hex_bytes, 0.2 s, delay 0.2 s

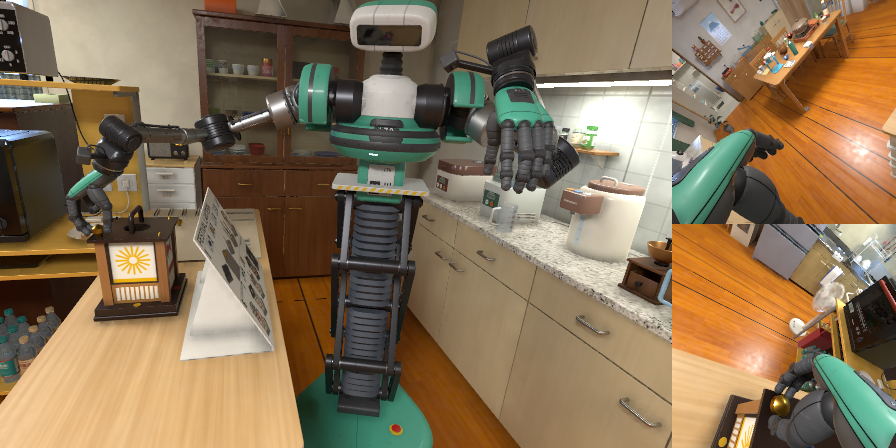R -515 304 794, 15 99 2, -99 15 5, 26, tips 15 26 124, 24 67 125, 6 67 125, -10 43 56, -22 42 51. L 262 99 586, 0 100 0, 10 0 99, 96, tips 15 12 123, 21 -106 124, 4 -106 125, -13 -107 122, -28 -104 102. Base. Camera 1367, 2 32 95, 100 -6 0

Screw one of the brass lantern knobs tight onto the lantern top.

8177FD7FF7EB71F2B4A0B8008008008008008008008008008017F88317FE7ED82A800800800800800800000800800800800800800800800800800800800800800800800800800
